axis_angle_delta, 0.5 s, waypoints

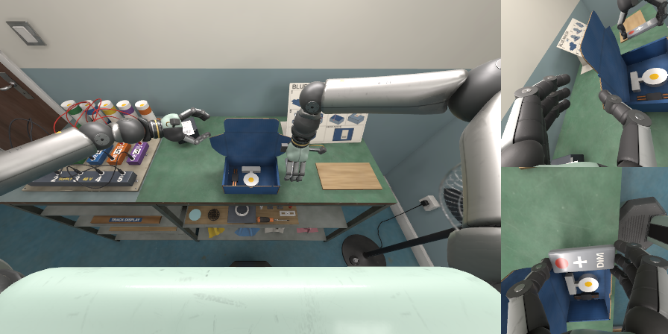R 518 -165 128, 0 -1 -100, -100 4 0, 95, tips 0 -60 145, 23 52 147, 0 53 146, -23 49 147. L 616 170 259, 45 -84 -31, -72 -14 -68, 44, tips 0 32 145, 23 -30 146, 0 -30 147, -23 -30 147. Base. Head 0 54. Camera 128 1 680, 58 0 -82, 0 -100 0

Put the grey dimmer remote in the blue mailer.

right position: 1.0 8.7 -4.2; rotation: 0.70 0.15 0.70 0.4; gripper: 8.1; thumb: 0.0 1.3 0.1; index: 0.0 -0.8 0.0; middle: 0.0 -1.0 0.0; ring: 0.0 -0.4 0.0
left position: 0.4 -0.9 -0.2; rotation: -0.14 0.90 0.40 1.2; gripper: 4.4; thumb: 0.0 0.0 0.0; index: 0.0 0.0 0.0; middle: 0.0 0.0 0.0; ring: 0.0 0.0 0.0
base: 0.0 0.0 0.0
